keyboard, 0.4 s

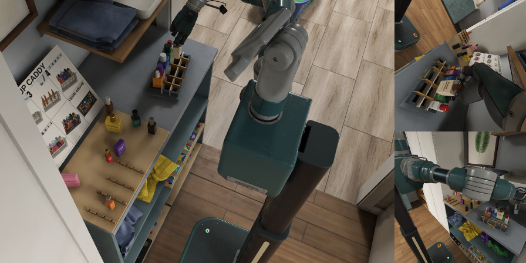R -2 1142 1147, -37 93 9, -28 -1 -96, 13, tips 15 33 124, 24 60 125, 6 61 125, -10 43 56, -22 42 51. Base. Camera 1321, 5 84 54, 100 -6 0

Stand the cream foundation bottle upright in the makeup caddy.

> f25 w8 x13
